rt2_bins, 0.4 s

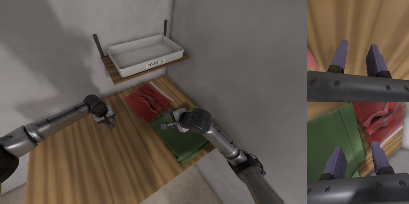R 480 -153 168, 54 33 -78, 76 21 61, 48. L 584 180 80, 3 -10 -99, -31 94 -10, 37. Base. Camera 233 -14 665, 59 -11 -80, -19 -98 0

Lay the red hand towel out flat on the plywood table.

0 140 167 113 147 175 102 124 128 128 128 128 128 128 154 128 128 128
